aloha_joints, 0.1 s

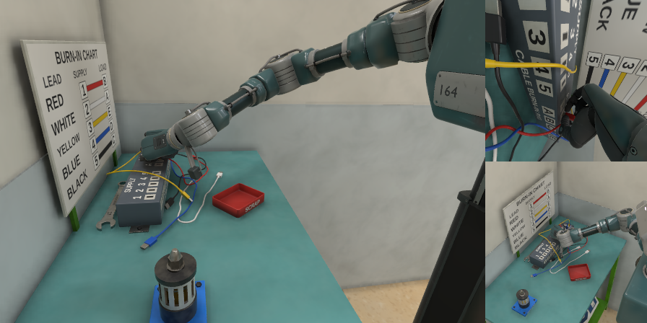R joints 59 53 -84 88 8 -73 32, 616 -401 885, 4 -82 -57, 99 9 -6, 2, tips 17 34 107, 19 57 108, 7 45 63, -10 43 56, -22 42 51. Torso joints 738. Base. Camera 516 367 1194, -17 -91 -39, -98 17 4
[1.034, 0.920, -1.462, 1.531, 0.133, -1.271, 0.566, 0.02, 0.017, 0.034, 0.107, 0.019, 0.057, 0.108, 0.007, 0.045, 0.063, -0.010, 0.043, 0.056, -0.022, 0.042, 0.051, 0.738, 0.000, 0.000, 0.000]

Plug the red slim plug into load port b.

[1.028, 0.922, -1.467, 1.530, 0.132, -1.268, 0.569, 0.00, 0.022, 0.056, 0.094, 0.023, 0.036, 0.091, 0.007, 0.045, 0.063, -0.011, 0.042, 0.056, -0.021, 0.041, 0.052, 0.738, 0.000, 0.000, 0.000]
